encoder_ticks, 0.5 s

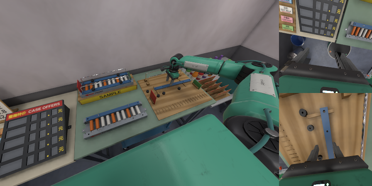R joints 77 68 -91 92 -95 77 -63, 574 -486 921, 0 1 -100, 100 -5 0, 48. L joints 19 104 -1 132 112 -95 41, 352 413 1173, 0 0 -100, 0 -100 0, 110. Torso joints 689. Base. Head -22 50. Camera 125 -28 1475, 59 -24 -77, -37 -93 0
2928,2826,1015,3090,969,2927,1327,48,2266,3228,2038,3552,3325,971,2512,110,689,0,0,2048,1798,2616

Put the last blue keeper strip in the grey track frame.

2906,2832,1023,2978,986,2910,1214,48,2267,3228,2037,3552,3325,971,2512,110,689,0,0,2048,1798,2616
